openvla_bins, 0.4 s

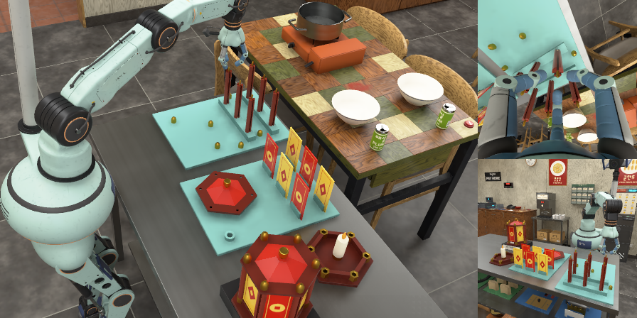R -33 -355 2022, -8 72 69, 54 -55 64, 37, tips 0 -28 145, 22 13 145, -22 13 145. Base. Camera 2186, 8 -72 -69

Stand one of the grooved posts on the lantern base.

128 131 131 128 128 128 79 128 121 131 139 134 133 117 134 133 128 128 128
